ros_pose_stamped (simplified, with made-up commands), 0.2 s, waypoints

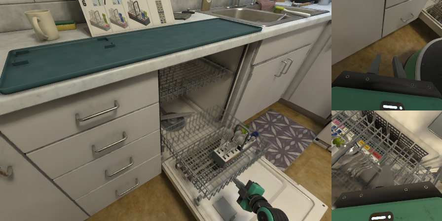R 443 -360 372, 86 10 -51, -49 48 -73, 0. L 129 432 410, 72 -20 -66, -26 -97 1, 31. Base. Head -3 41. Camera 135 -4 1109, 75 -4 -66, -6 -100 0
right_pose: {position: {x: 0.4432, y: -0.3602, z: 0.3718}, orientation: {x: -0.462, y: 0.734, z: -0.214, w: 0.449}}
right_gripper: {position: 0.0000}
left_pose: {position: {x: 0.1292, y: 0.4323, z: 0.4095}, orientation: {x: 0.904, y: -0.119, z: 0.407, w: 0.057}}
left_gripper: {position: 0.0311}
base: {forward: 0.0000, left: 0.0000, turn_left: 0.000}
head: {pan: -0.057, tilt: 0.719}

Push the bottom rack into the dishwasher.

right_pose: {position: {x: 0.4732, y: -0.3429, z: 0.3714}, orientation: {x: -0.462, y: 0.735, z: -0.213, w: 0.449}}
left_pose: {position: {x: 0.1293, y: 0.4320, z: 0.4098}, orientation: {x: 0.904, y: -0.119, z: 0.407, w: 0.057}}
